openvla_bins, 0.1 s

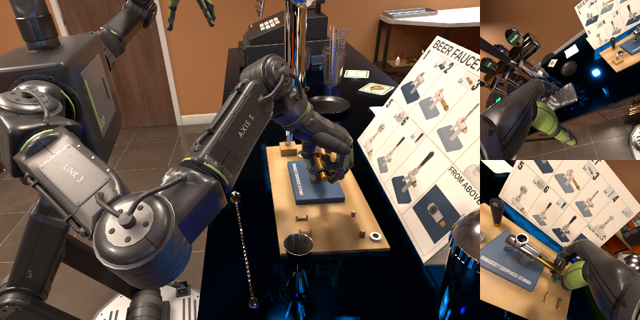R 160 27 625, 7 84 53, 100 -7 -4, 14, tips 15 32 125, 24 63 126, 6 59 126, -10 40 66, -21 39 60. L -139 -384 937, 8 85 52, -99 14 -8, 96, tips 15 12 123, 21 -106 124, 4 -106 125, -13 -107 122, -28 -104 102. Base. Camera 1406, -8 -85 -53

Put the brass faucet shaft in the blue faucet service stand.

128 128 128 128 128 128 0 129 131 127 127 125 127 128 129 127 128 128 128 128 128 128 128 128 128 128 128 128 255 128 128 128 128 128 128 128 128 128 128 128 128 128 128 128 128 128 128
